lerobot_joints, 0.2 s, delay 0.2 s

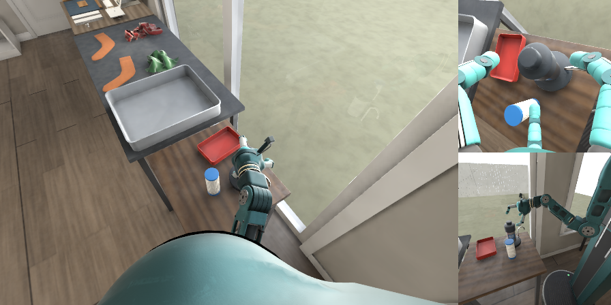R joints 32 -6 125 35 -45 131, 487 -186 254, 62 -29 -73, -78 -14 -61, 102, tips 0 -59 152, 51 30 152, -51 30 152. Torso joints 791. Base. Head -14 55. Camera 101 -18 875, 56 -14 -82, -24 -97 0
{"j1.pos": 31.7, "j2.pos": -6.2, "j3.pos": 125.1, "j4.pos": 34.7, "j5.pos": -44.6, "j6.pos": 131.4, "grip.pos": 69, "thumb_x.pos": 0.0, "thumb_y.pos": -59.3, "thumb_z.pos": 152.4, "index_x.pos": 51.2, "index_y.pos": 29.5, "index_z.pos": 152.1, "middle_x.pos": -51.2, "middle_y.pos": 29.5, "middle_z.pos": 152.1, "t1.pos": 791.2, "forward.pos": 0.0, "left.pos": 0.0, "turn_left.pos": 0.0, "pan.pos": -13.9, "tilt.pos": 55.0}

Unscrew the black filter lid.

{"j1.pos": 30.8, "j2.pos": -5.5, "j3.pos": 123.6, "j4.pos": 35.1, "j5.pos": -42.7, "j6.pos": 131.8, "grip.pos": 69, "thumb_x.pos": 0.0, "thumb_y.pos": -59.3, "thumb_z.pos": 152.3, "index_x.pos": 51.8, "index_y.pos": 29.7, "index_z.pos": 152.4, "middle_x.pos": -51.8, "middle_y.pos": 29.7, "middle_z.pos": 152.4, "t1.pos": 791.2, "forward.pos": 0.0, "left.pos": 0.0, "turn_left.pos": 0.0, "pan.pos": -13.9, "tilt.pos": 55.0}
